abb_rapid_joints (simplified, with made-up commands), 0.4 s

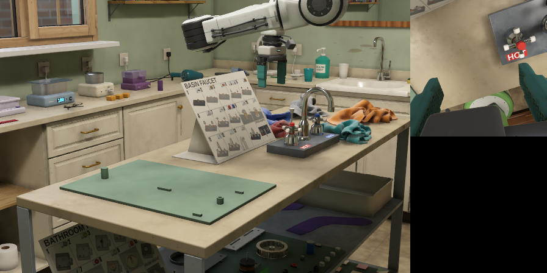R joints 5 76 85 112 -79 -99 -88, 522 -351 265, 0 -1 -100, -47 -89 1, 94. Torso joints 584. Base. Camera 190 1589 529, 27 -94 -23, -96 -28 0
MoveAbsJ [4.7,76.4,85.0,112.4,-78.9,-99.1,-87.8], v10, fine, tool0;
g_MoveTo 93.8;
Set_torso [584.4];
Set_base [0.0,0.0,0.0];

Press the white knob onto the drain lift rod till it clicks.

MoveAbsJ [-3.6,79.3,88.6,118.9,-81.5,-96.2,-91.0], v150, fine, tool0;
Set_torso [583.3];
